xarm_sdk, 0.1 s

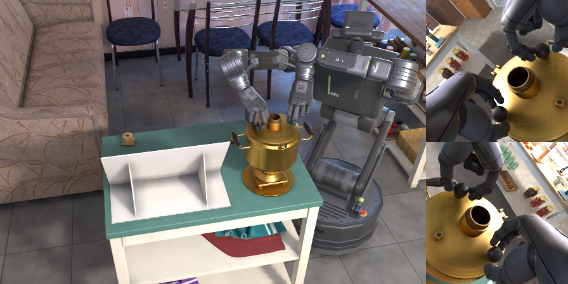R 615 -162 994, -1 0 -100, 20 98 0, 28, tips 15 25 124, 24 69 125, 6 68 125, -10 40 64, -21 39 58. L 521 -64 996, 1 -1 -100, -95 -31 -1, 28, tips 15 -25 125, 24 -69 125, 6 -68 125, -10 -40 65, -21 -39 58. Base. Camera 1799 414 1975, -66 -41 -63, -53 85 0
right.set_servo_cartesian([615.2, -161.6, 994.3, -180.0, -0.6, 168.2])
right.set_gripper_position(249)
right.move_thumb(15.4, 25.4, 124.4)
right.move_index(23.6, 68.7, 124.9)
right.move_middle(6.1, 68.1, 125.2)
right.move_ring(-9.7, 39.9, 64.5)
right.move_little(-21.3, 38.8, 58.4)
left.set_servo_cartesian([521.3, -63.8, 995.9, -179.7, -0.7, -71.7])
left.set_gripper_position(249)
left.move_thumb(15.1, -25.4, 124.7)
left.move_index(23.9, -68.8, 125.2)
left.move_middle(6.3, -68.4, 125.4)
left.move_ring(-10.0, -39.6, 64.7)
left.move_little(-21.3, -39.1, 57.9)
base.move(0.0, 0.0, 0.0)

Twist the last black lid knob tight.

right.set_servo_cartesian([615.8, -160.7, 993.9, -180.0, -0.3, 190.9])
right.set_gripper_position(188)
right.move_thumb(15.3, 29.3, 124.4)
right.move_index(23.6, 65.8, 124.9)
right.move_middle(6.1, 64.4, 125.2)
right.move_ring(-9.7, 40.1, 66.5)
right.move_little(-20.8, 38.8, 59.9)
left.set_servo_cartesian([521.0, -63.8, 996.0, -180.2, -0.2, -49.2])
left.set_gripper_position(177)
left.move_thumb(15.4, -29.9, 124.7)
left.move_index(23.4, -66.1, 125.2)
left.move_middle(6.3, -65.2, 125.4)
left.move_ring(-10.4, -40.1, 66.3)
left.move_little(-20.7, -38.8, 59.3)
base.move(0.0, 0.1, 0.0)
